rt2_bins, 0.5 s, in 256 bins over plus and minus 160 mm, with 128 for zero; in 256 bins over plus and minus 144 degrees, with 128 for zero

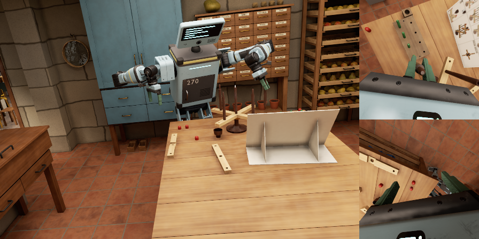R 313 -394 1027, 0 0 -100, -94 -34 0, 110. L 571 290 1058, 40 27 -88, 57 -82 1, 17. Base. Camera 2060 -695 1567, -90 23 -36, 29 95 -11

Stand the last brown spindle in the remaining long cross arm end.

0 128 128 128 128 128 128 0 70 66 136 129 127 128 255 128 128 128
